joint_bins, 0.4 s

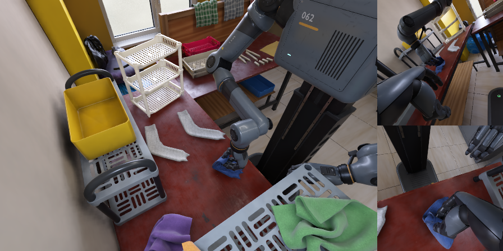R joints 26 28 -75 109 32 -88 -40, 344 -33 57, 31 -51 -80, -42 68 -60, 7, tips 16 33 124, 24 56 124, 6 56 124, -13 50 121. L joints -60 53 -32 125 -7 5 6, 158 177 57, 18 -17 -97, -69 68 -25, 52, tips 17 -12 124, 27 -81 124, 6 -81 124, -16 -82 121. Torso joints 756. Base. Camera 669 255 743, -30 -59 -75, -87 49 -3

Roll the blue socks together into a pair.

137 105 99 107 100 108 142 12 128 128 128 128 128 128 128 128 128 128 128 128 128 128 128 128 128 128 128 139 128 128 128 128 128 128 128 128 128 128 128 128 128 128 128 128
